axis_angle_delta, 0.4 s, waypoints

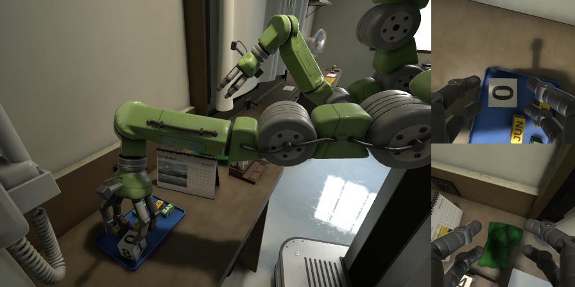R 528 -192 284, 67 0 -74, 0 -100 0, 50, tips 19 -33 146, 18 33 146, -18 33 146, -18 -33 147. L 677 283 80, 5 38 -93, 99 -14 0, 55, tips 18 35 146, 18 -36 147, -18 -35 146, -18 35 147. Camera 413 555 505, 17 -84 -51, -98 -20 0

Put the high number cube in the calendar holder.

right position: 0.0 0.0 0.0; gripper: 5.0; thumb: 0.0 -0.1 0.0; index: 0.0 0.0 0.0; middle: 0.0 0.0 0.0; ring: 0.0 0.0 0.0
left position: 0.1 0.0 -4.0; rotation: 0.32 -0.46 -0.83 0.1; gripper: 5.5; index: 0.0 0.0 0.0; middle: 0.0 0.0 0.0; ring: 0.0 0.0 0.0
